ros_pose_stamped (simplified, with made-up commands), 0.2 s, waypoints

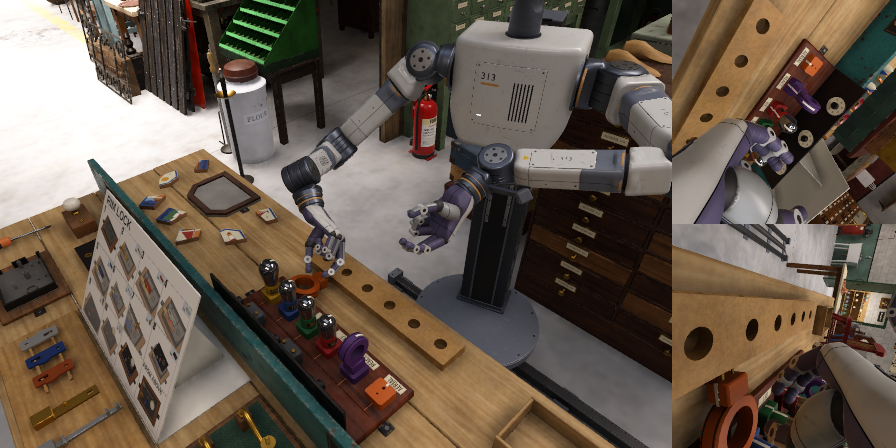R 633 -243 72, 78 5 -63, -15 98 -10, 24, tips 15 27 124, 24 66 125, 6 66 125, -10 40 66, -22 39 60. L 609 -40 241, 80 -55 24, -27 3 96, 45, tips 15 -17 124, 24 -76 125, 7 -77 126, -10 -40 66, -21 -39 59. Base. Camera 1260 206 794, -67 -42 -61, -49 87 -6
right_pose: {position: {x: 0.6333, y: -0.2432, z: 0.0720}, orientation: {x: -0.090, y: 0.897, z: -0.015, w: 0.432}}
right_gripper: {position: 0.0245}
right_thumb: {thumb_x: 0.0148, thumb_y: 0.0268, thumb_z: 0.1244}
right_index: {index_x: 0.0241, index_y: 0.0664, index_z: 0.1252}
right_middle: {middle_x: 0.0060, middle_y: 0.0663, middle_z: 0.1253}
right_ring: {ring_x: -0.0097, ring_y: 0.0402, ring_z: 0.0660}
right_little: {little_x: -0.0216, little_y: 0.0392, little_z: 0.0599}
left_pose: {position: {x: 0.6088, y: -0.0400, z: 0.2405}, orientation: {x: 0.562, y: 0.250, z: 0.412, w: 0.673}}
left_gripper: {position: 0.0446}
left_thumb: {thumb_x: 0.0146, thumb_y: -0.0168, thumb_z: 0.1244}
left_index: {index_x: 0.0237, index_y: -0.0761, index_z: 0.1254}
left_middle: {middle_x: 0.0067, middle_y: -0.0768, middle_z: 0.1256}
left_ring: {ring_x: -0.0099, ring_y: -0.0401, ring_z: 0.0657}
left_little: {little_x: -0.0212, little_y: -0.0387, little_z: 0.0591}
base: {forward: 0.0000, left: 0.0000, turn_left: 0.000}

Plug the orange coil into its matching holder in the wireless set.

right_pose: {position: {x: 0.6399, y: -0.2417, z: 0.0510}, orientation: {x: -0.093, y: 0.897, z: -0.014, w: 0.433}}
right_gripper: {position: 0.0244}
right_thumb: {thumb_x: 0.0149, thumb_y: 0.0265, thumb_z: 0.1246}
right_index: {index_x: 0.0234, index_y: 0.0666, index_z: 0.1255}
right_middle: {middle_x: 0.0060, middle_y: 0.0665, middle_z: 0.1254}
right_ring: {ring_x: -0.0096, ring_y: 0.0398, ring_z: 0.0665}
right_little: {little_x: -0.0207, little_y: 0.0388, little_z: 0.0595}
left_pose: {position: {x: 0.6091, y: -0.0396, z: 0.2403}, orientation: {x: 0.562, y: 0.250, z: 0.411, w: 0.673}}
left_gripper: {position: 0.0449}
left_thumb: {thumb_x: 0.0148, thumb_y: -0.0161, thumb_z: 0.1243}
left_index: {index_x: 0.0237, index_y: -0.0762, index_z: 0.1253}
left_ring: {ring_x: -0.0100, ring_y: -0.0404, ring_z: 0.0655}
left_little: {little_x: -0.0209, little_y: -0.0387, little_z: 0.0591}
base: {forward: 0.0003, left: 0.0007, turn_left: 0.000}
